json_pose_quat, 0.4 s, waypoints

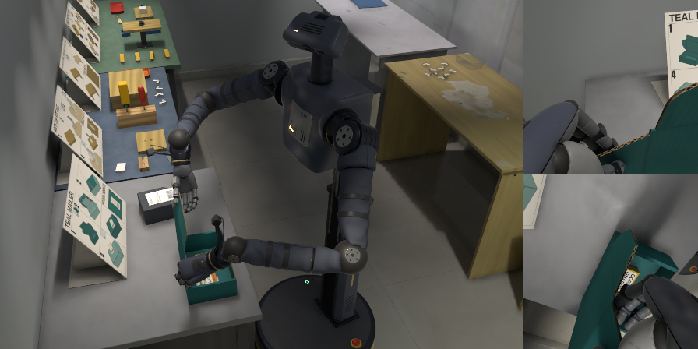R 525 -77 250, 41 87 -28, -21 -21 -95, 34, tips 17 25 123, 21 74 125, 4 74 125, -12 74 122, -28 75 109. L 588 147 182, 2 -55 -84, -100 6 -6, 0, tips 15 -37 124, 20 -50 125, 4 -52 124, -12 -53 122, -28 -49 109. Base. Camera 889 1215 1327, -37 -72 -59, -89 47 -1
{"right": {"position": [0.525, -0.077, 0.250], "rotation": [0.590, -0.772, 0.215, -0.100], "gripper": 0.034, "thumb": [0.017, 0.025, 0.123], "index": [0.021, 0.074, 0.125], "middle": [0.004, 0.074, 0.125], "ring": [-0.012, 0.074, 0.122], "little": [-0.028, 0.075, 0.109]}, "left": {"position": [0.588, 0.147, 0.182], "rotation": [0.186, 0.651, -0.704, 0.216], "gripper": 0.000, "thumb": [0.015, -0.037, 0.124], "index": [0.020, -0.050, 0.125], "middle": [0.004, -0.052, 0.124], "ring": [-0.012, -0.053, 0.122], "little": [-0.028, -0.049, 0.109]}, "base": [0.000, 0.000, 0.000]}

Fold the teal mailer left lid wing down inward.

{"right": {"position": [0.508, -0.073, 0.245], "rotation": [0.581, -0.776, 0.118, -0.217], "gripper": 0.025, "thumb": [0.016, 0.029, 0.123], "index": [0.021, 0.070, 0.125], "middle": [0.004, 0.072, 0.124], "ring": [-0.012, 0.075, 0.122], "little": [-0.028, 0.078, 0.109]}, "left": {"position": [0.581, 0.148, 0.181], "rotation": [0.165, 0.642, -0.709, 0.239], "thumb": [0.017, -0.055, 0.117], "index": [0.020, -0.040, 0.121], "middle": [0.004, -0.048, 0.122], "ring": [-0.012, -0.050, 0.121]}}
